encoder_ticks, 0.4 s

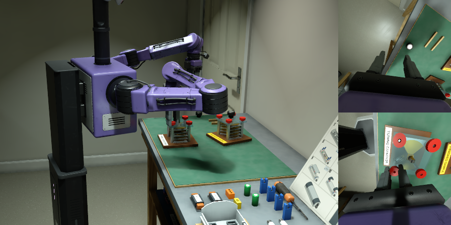R joints 94 45 94 137 -45 -114 -144, 313 -95 117, 0 0 -100, 100 6 0, 23. L joints 91 38 106 68 -46 -134 -100, 613 273 177, 0 0 -100, 3 -100 0, 52. Torso joints 732. Base. Camera -423 -1548 673, 42 85 -30, 90 -44 2
3119,2558,3120,3603,1531,755,408,23,3081,2482,3255,2817,1520,527,907,52,732,0,0,2048

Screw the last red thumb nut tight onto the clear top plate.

3203,2559,3045,3602,1523,831,767,13,3080,2481,3255,2816,1518,527,905,52,732,0,0,2048
